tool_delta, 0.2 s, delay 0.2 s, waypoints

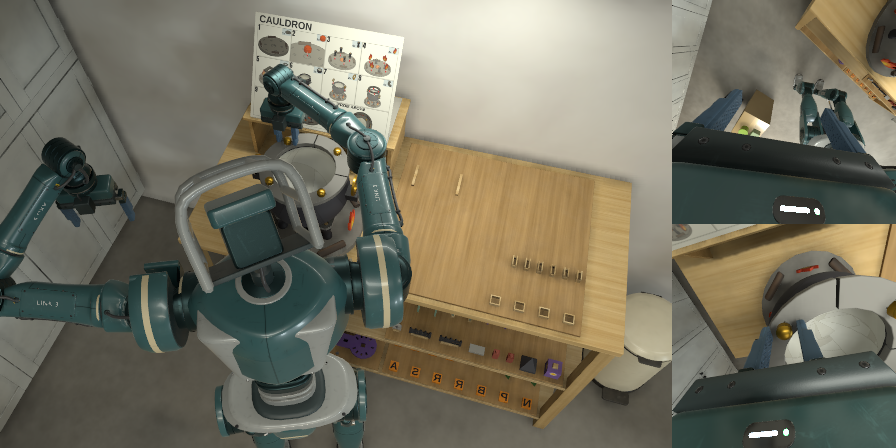R -175 1203 1069, 0 100 0, 96 0 -28, 35. L -552 1066 729, 0 100 0, 99 0 10, 110. Base. Camera 1469, -3 84 55, 100 4 0

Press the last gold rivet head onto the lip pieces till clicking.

R499504462500500501540 L500500500 B500500500
